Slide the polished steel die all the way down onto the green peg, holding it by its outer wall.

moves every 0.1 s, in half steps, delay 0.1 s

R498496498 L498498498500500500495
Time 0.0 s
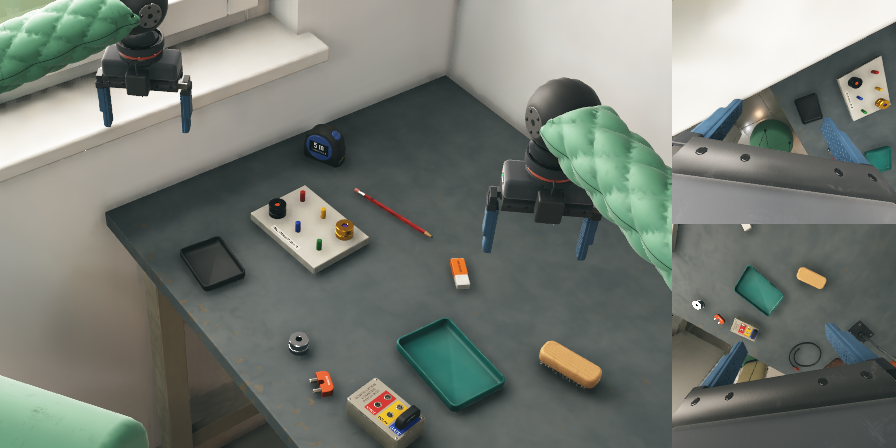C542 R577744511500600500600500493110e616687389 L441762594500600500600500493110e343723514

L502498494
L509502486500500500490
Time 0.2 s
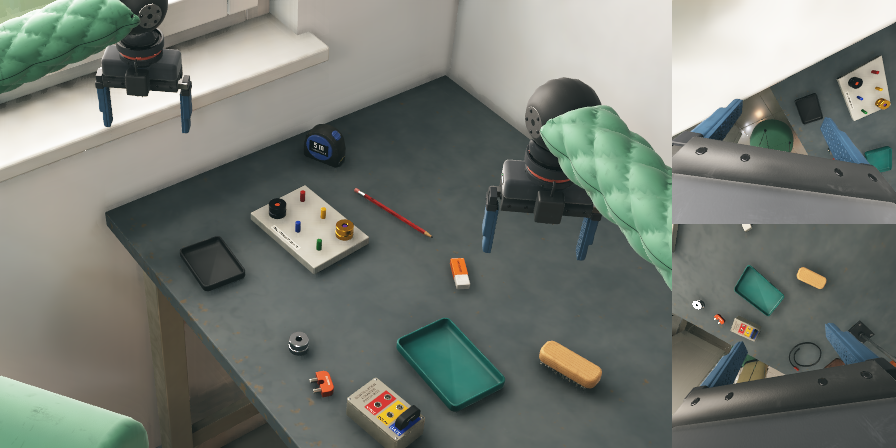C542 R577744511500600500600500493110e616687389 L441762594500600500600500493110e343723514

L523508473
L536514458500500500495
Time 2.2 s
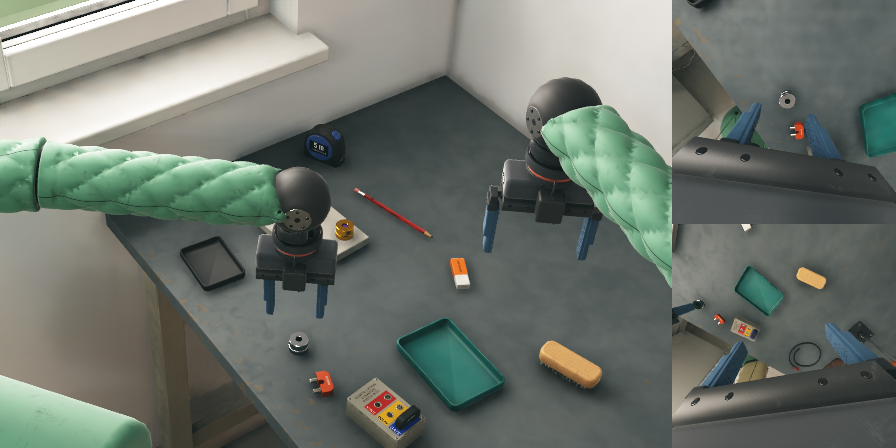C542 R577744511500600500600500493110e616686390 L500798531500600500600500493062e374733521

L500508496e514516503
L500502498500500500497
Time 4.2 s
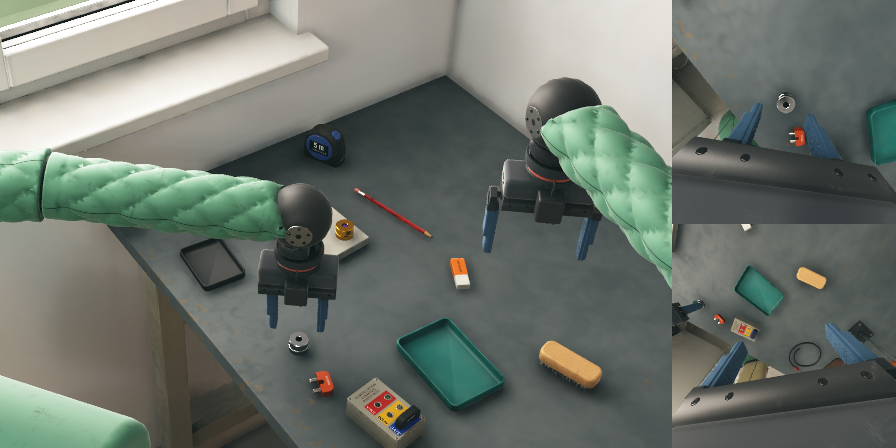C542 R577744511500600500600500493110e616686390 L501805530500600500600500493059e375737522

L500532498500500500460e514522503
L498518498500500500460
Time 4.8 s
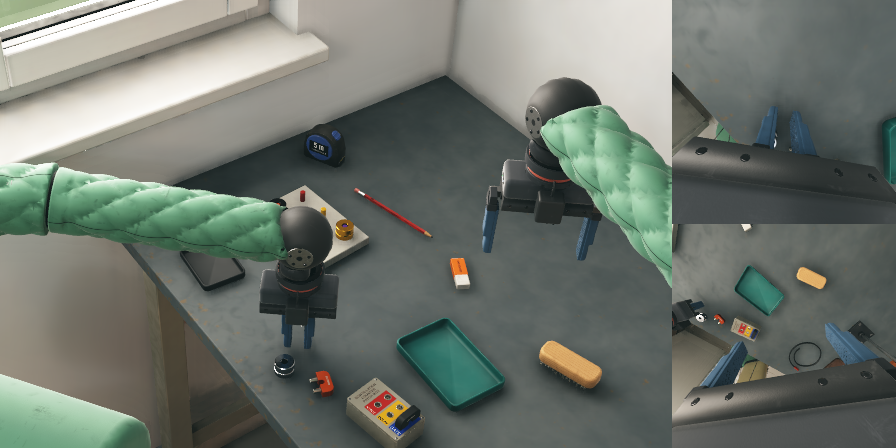C542 R577744511500600500600500493110e616686390 L501814530500600500600500493019e376741523

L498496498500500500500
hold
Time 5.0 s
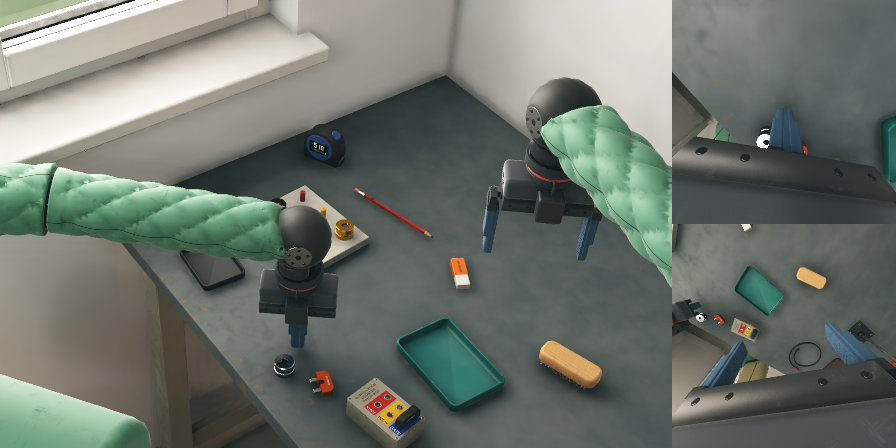C542 R577744511500600500600500493110e616686390 L501814530501600500600499493000e376742523

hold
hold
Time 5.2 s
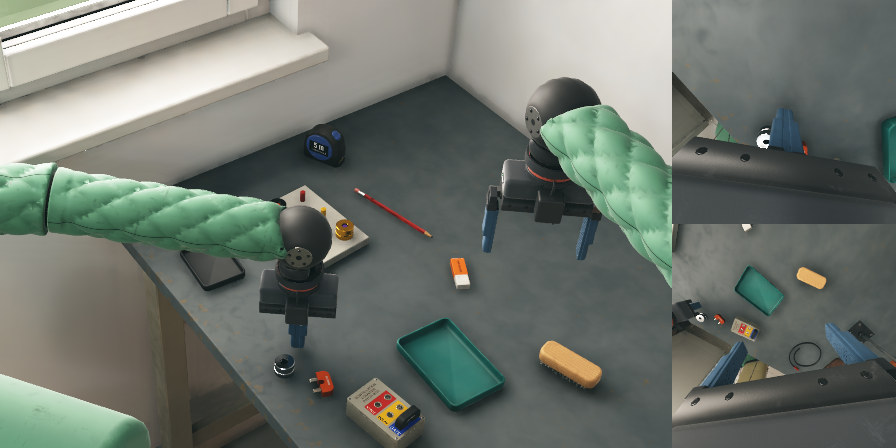C542 R577744511500600500600500493110e616686390 L501814530500600500600500493000e376742523

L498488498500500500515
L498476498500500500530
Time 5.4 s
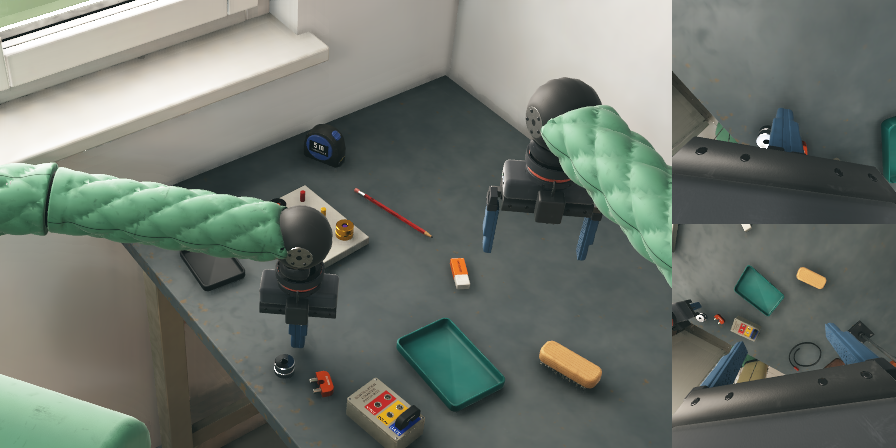C542 R577744511500600500600500493110e616686390 L501814530500600500600500493000e376742523

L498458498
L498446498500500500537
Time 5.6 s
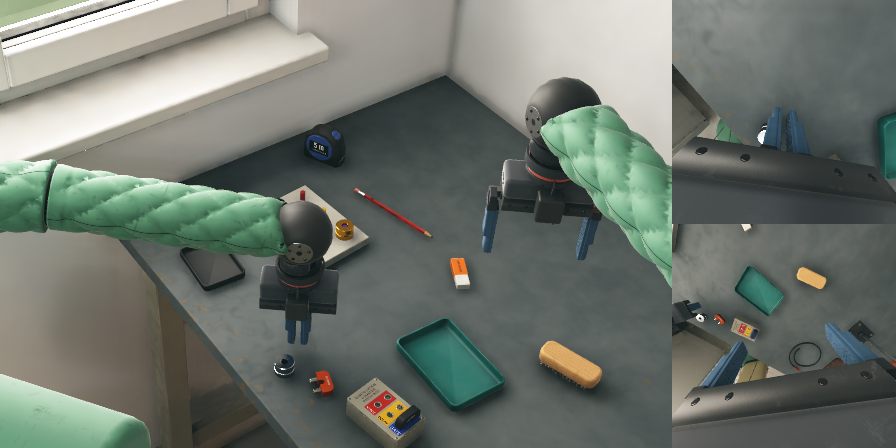C542 R577744511500600500600500493110e616686390 L501811530500600500600500493019e376741522

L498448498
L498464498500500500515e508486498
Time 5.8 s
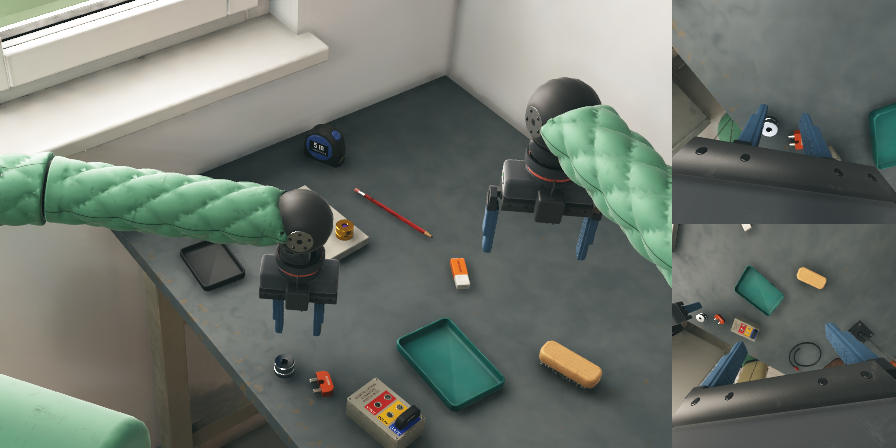C542 R577744511500600500600500493110e616686390 L501805530500600500600500493045e375738522

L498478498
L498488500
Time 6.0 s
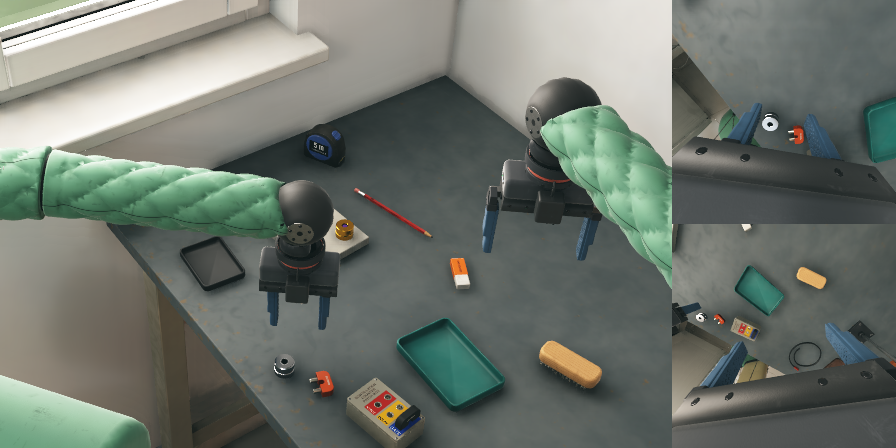C542 R577744511500600500600500493110e616686390 L501802530500600500600500493060e375736522

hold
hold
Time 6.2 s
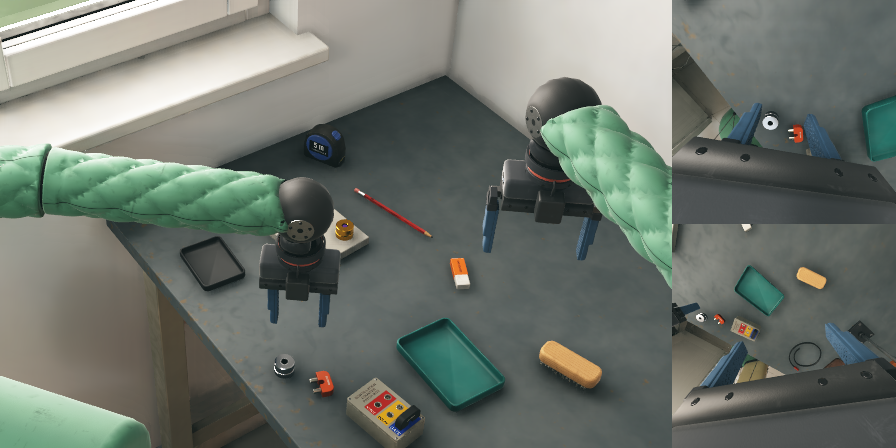C542 R577744511500600500600500493110e616687390 L501801530500600500600500493060e375735522

hold
L496496488500500500496
L491496476500500500491
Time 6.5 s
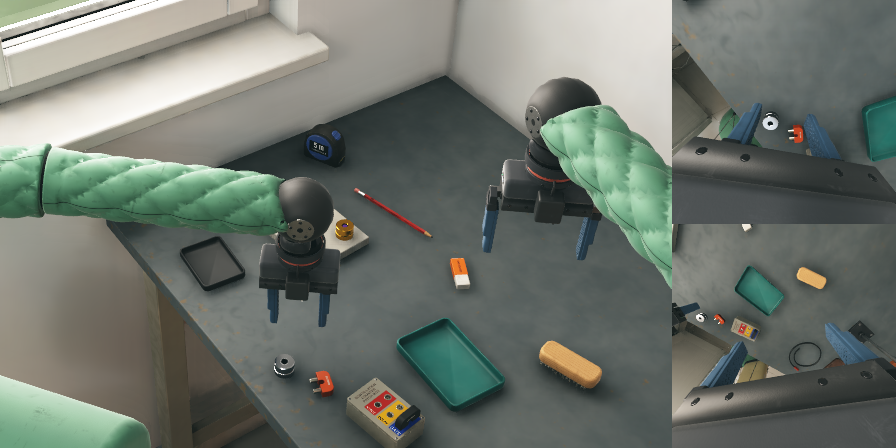C542 R577744511500600500600500493110e616687390 L501801530500600500600500493060e375735522

L482500457
L476508445500500500497
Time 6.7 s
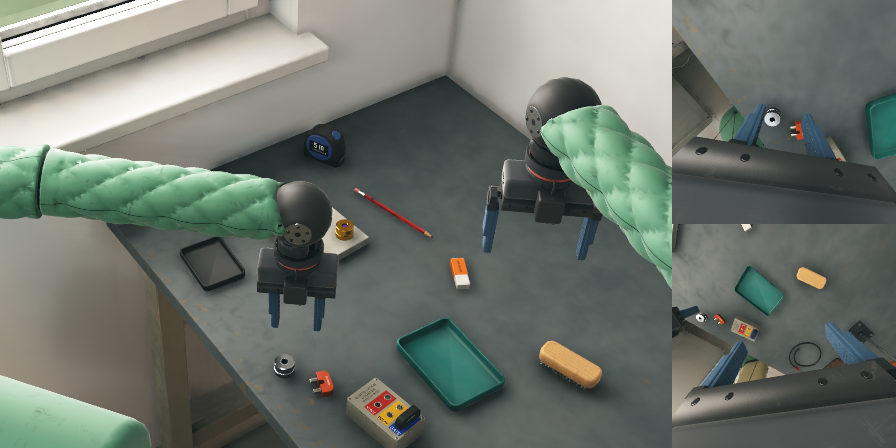C542 R577744511500600500600500493110e616687390 L500801527500600500600500493051e375735522

L478534453
L489556472e498530504
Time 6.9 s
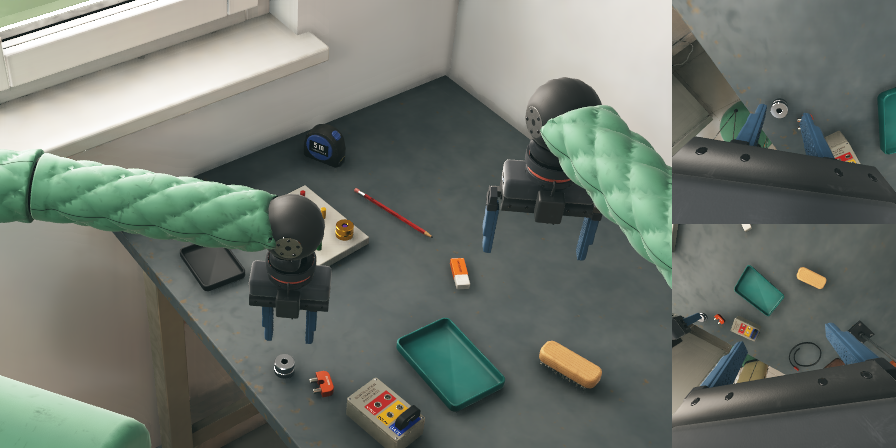C542 R577744511500600500600500493110e616687390 L498803521500600500600500493048e372735522

R498498498 L496554488
L498534496500500500460
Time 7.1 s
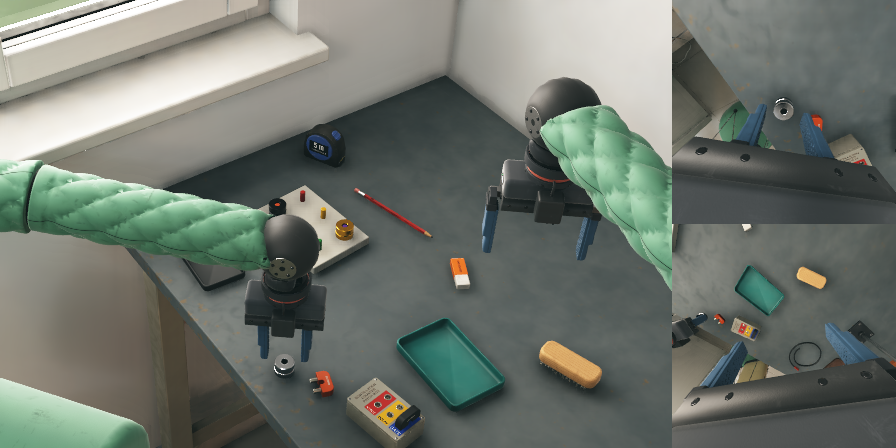C542 R577744511500600500600500493110e616687390 L497810519500600500600500493048e371738522

L498518498500500500460
L498506498500500498470
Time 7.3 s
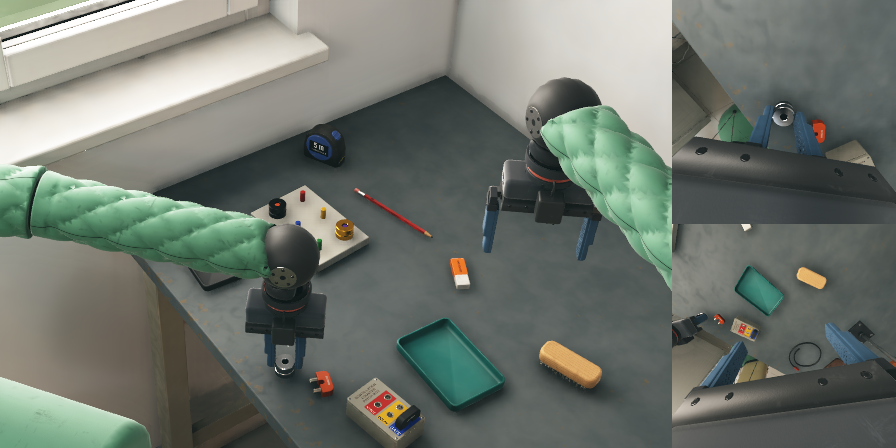C542 R577744511500600500600500493110e615687390 L497813519500600500600500493030e372740522

L498506498
L498506498500500500500
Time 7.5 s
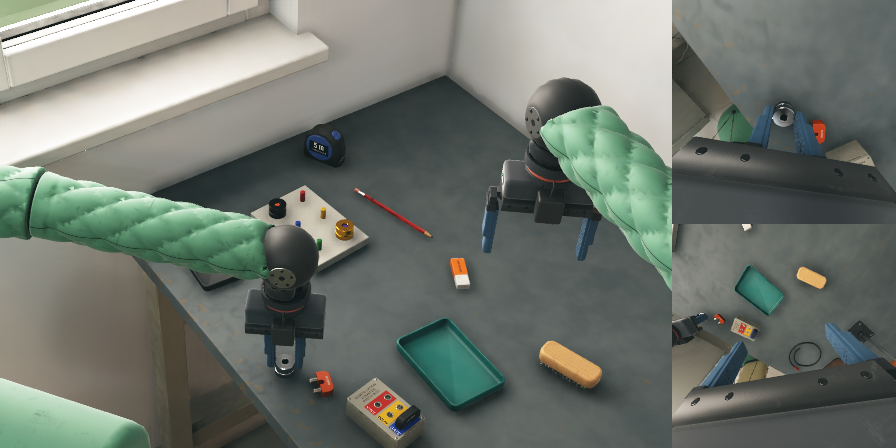C542 R577744510500600500600500493110e615687390 L497813519501600500600499493029e371740522

hold
hold
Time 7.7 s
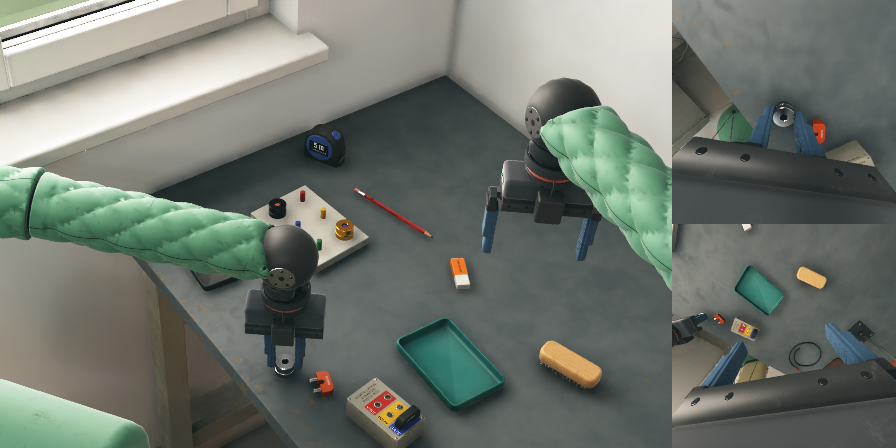C542 R577744510500600500600500493110e615687390 L497813519500600500600500493029e371740522

L498494498
L498482498
L498454498
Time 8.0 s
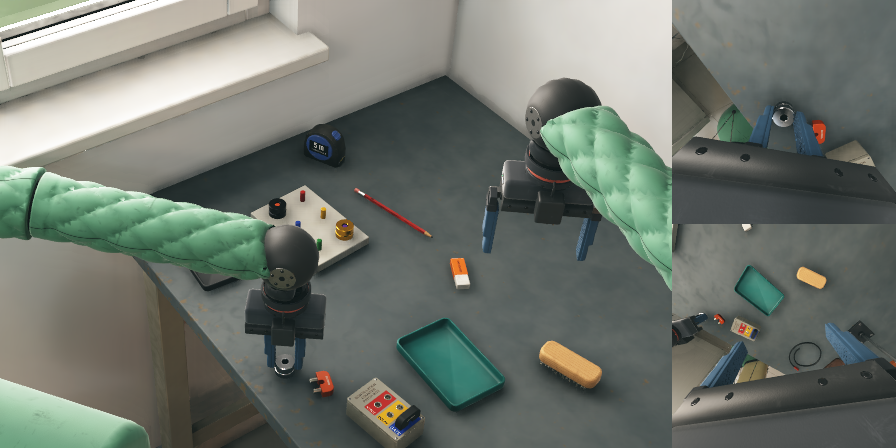C542 R577744511500600500600500493110e615687390 L497813519500600500600500493029e372740522

L496430498
L498408502e504456494
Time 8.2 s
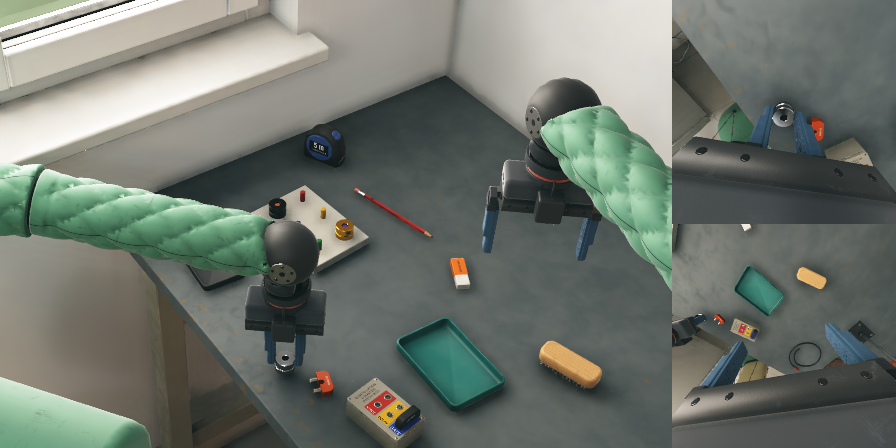C542 R577744511500600500600500493110e615687390 L497810519500600500600500493029e371739522

L501402514
L508420550
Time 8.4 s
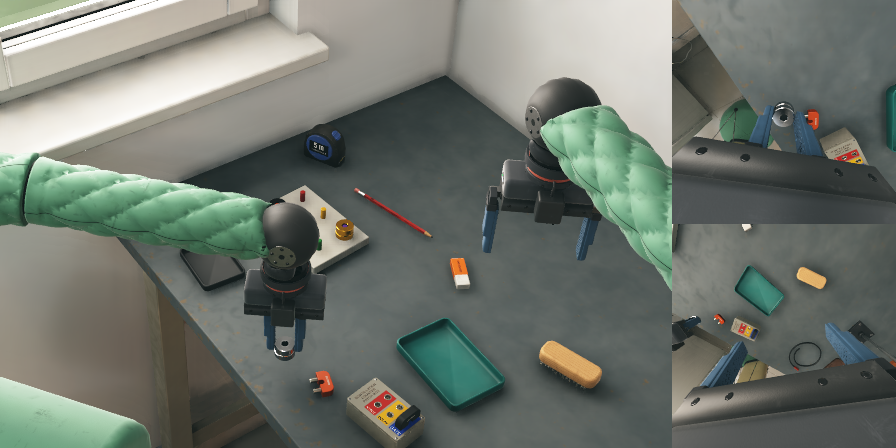C542 R577744511500600500600500493110e616687389 L497801520500600500600500493029e371734521

L513454582
L516478601e538508504
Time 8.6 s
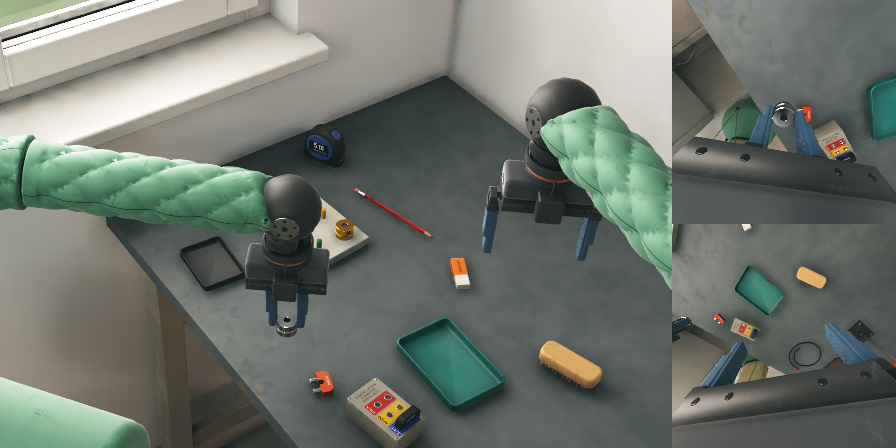C542 R577743510500600500600500493110e616687389 L498792524500600500600500493029e371730520

L518492603e542510504
L518496603e546514504
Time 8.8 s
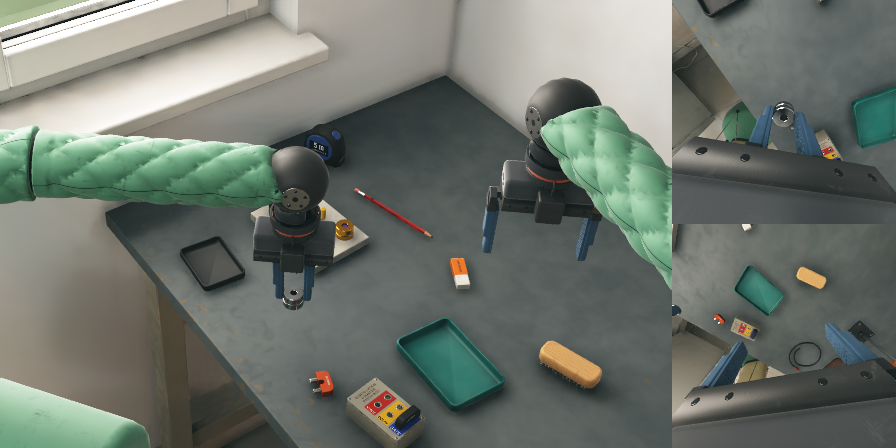C542 R577744511500600500600500493110e616687390 L500789535500600499600500493029e374730521

L516496605e550518504
L516496603e558520504
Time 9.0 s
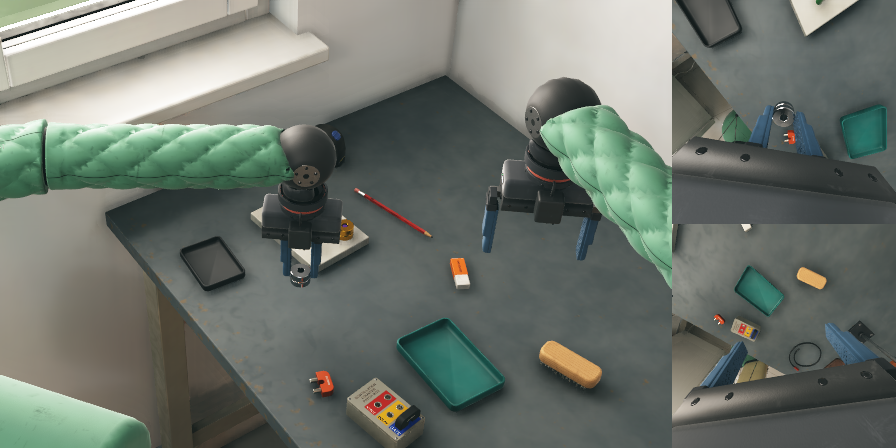C542 R577744511500600500600500493110e616687390 L502789546500600499600500493029e378731521

L518498603e566524503
L518500595e568524501
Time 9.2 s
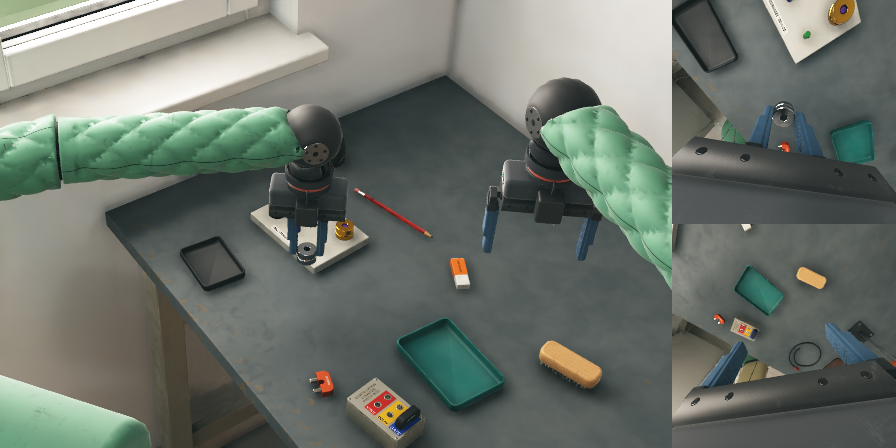C542 R577744511500600500600500493110e616687389 L504789557500600499600500493029e382732521

L514498590e568520499
L509498566e556518498
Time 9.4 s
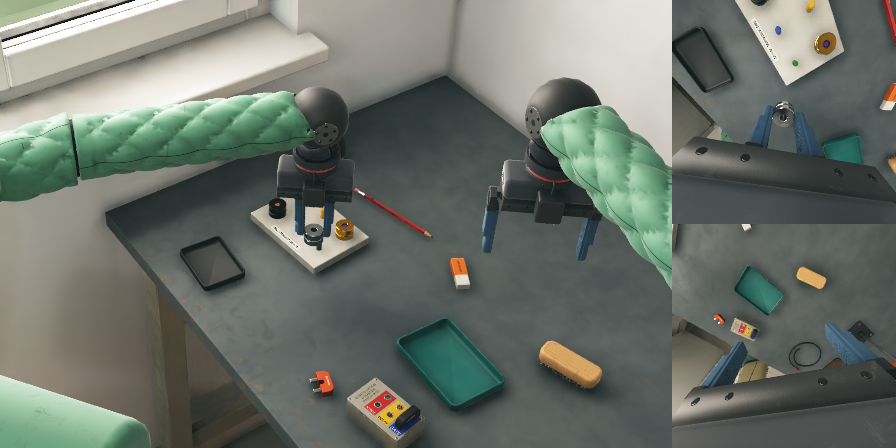C542 R577744511500600500600500493110e616687389 L507789568500600499600500493029e388733521

L506498546e550516498
L503498528
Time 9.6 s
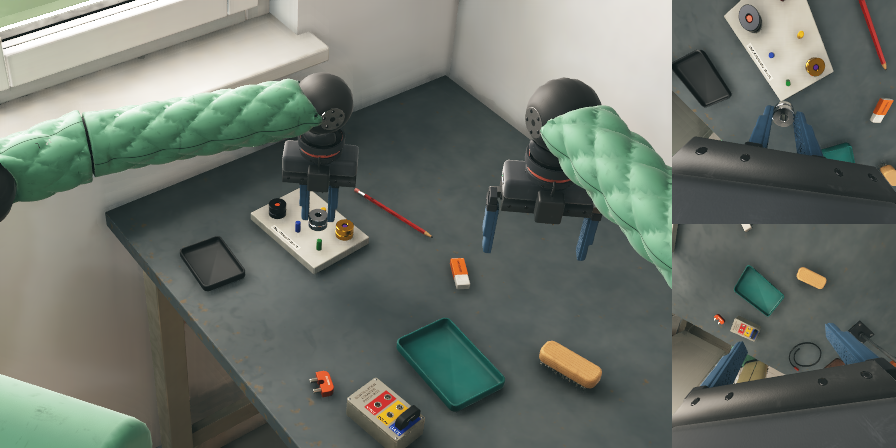C542 R577744511500600500600500493110e616687389 L508789576500600499600500493029e393734521

L503498514
L500498506
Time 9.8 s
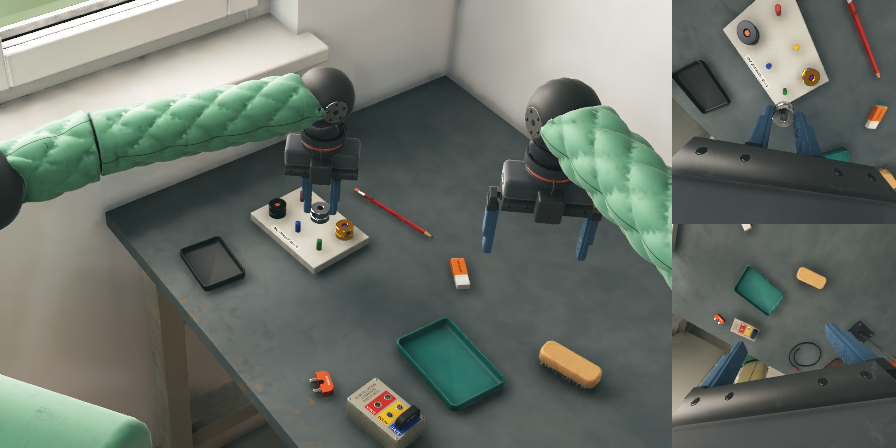C542 R577744511500600500600500493110e616687389 L509790579500600500600500493029e395735521

L498498502
hold
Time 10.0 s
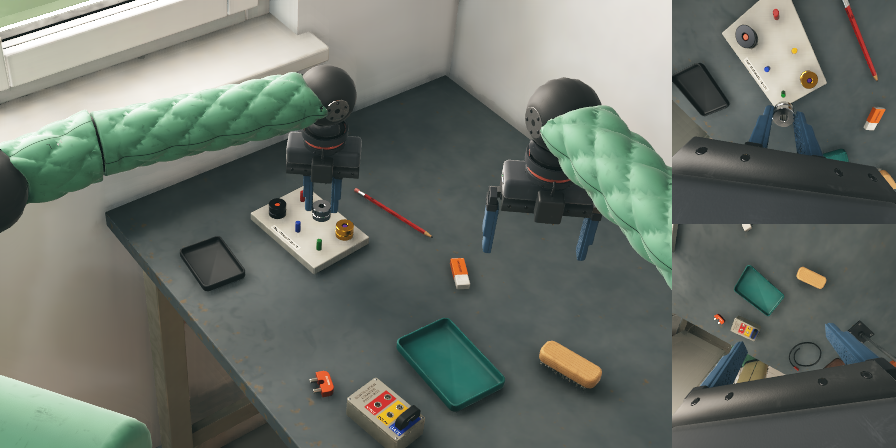C542 R577744511500600500600500493110e616687389 L509790580500600500600500493029e396735521

L498498498
hold
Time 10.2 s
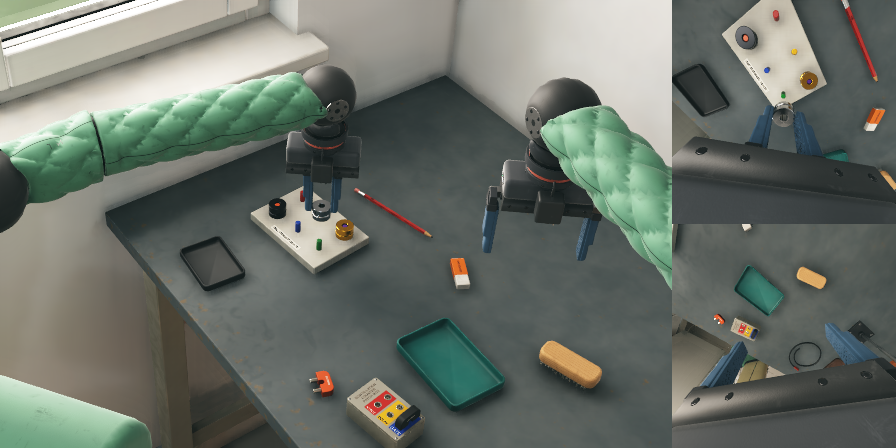C542 R577744511500600500600500493110e616687389 L509790580500600500600500493029e396735521

hold
hold
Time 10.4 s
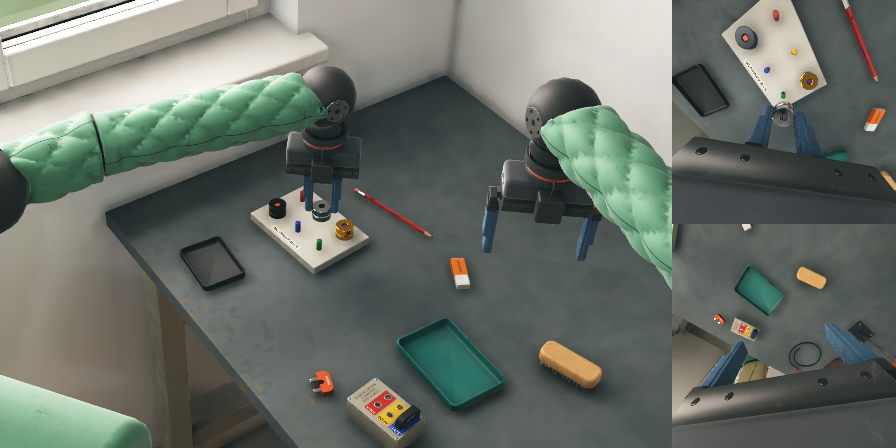C542 R577744511500600500600500493110e616687389 L509790580500600500600500493029e396735521

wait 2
L498504498
L496514498
L496524500
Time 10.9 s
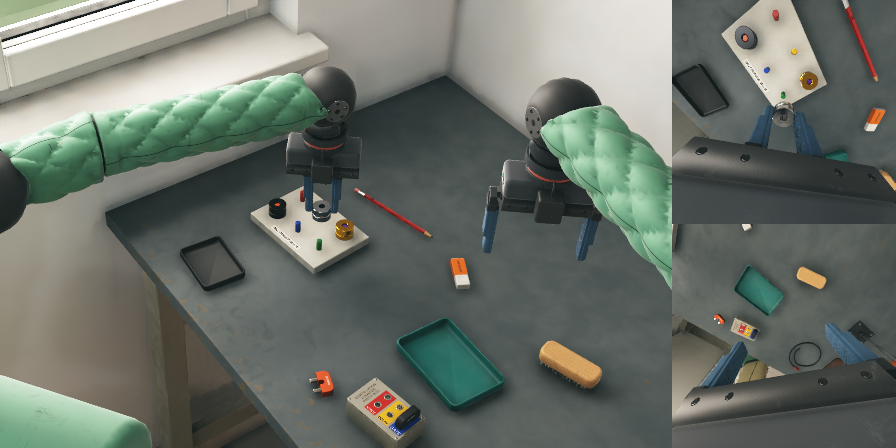C542 R577744511500600500600500493110e616687389 L509790580500600500600500493029e396735521

L496528500
L496530498
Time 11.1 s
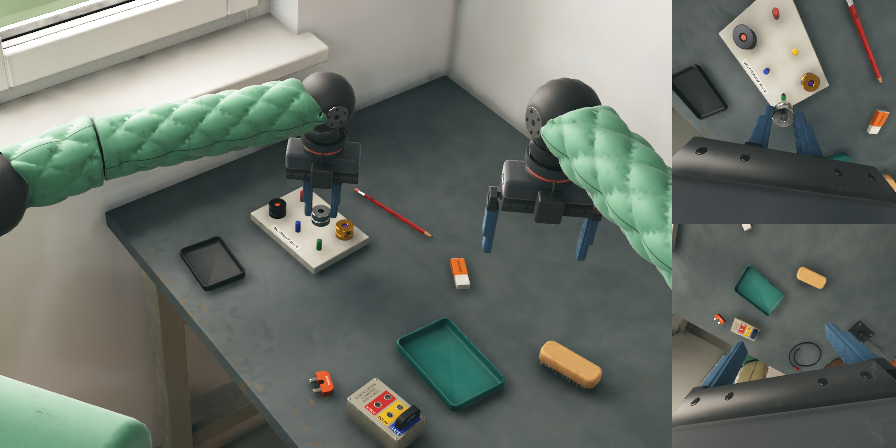C542 R577744511500600500600500493110e616687389 L509793581500600500600500493029e396737521

L496530498
L498524498
